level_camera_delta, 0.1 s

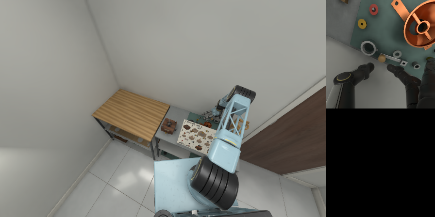R 620 1089 786, 8 98 17, -100 8 -1, 33, tips 0 -29 175, 30 122 159, 0 27 178, -30 125 157. Base. Camera 1187, 0 77 64, 100 0 0

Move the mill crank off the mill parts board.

R498500500500500500499t500500500i500503497m500500500r500500500 B500500500
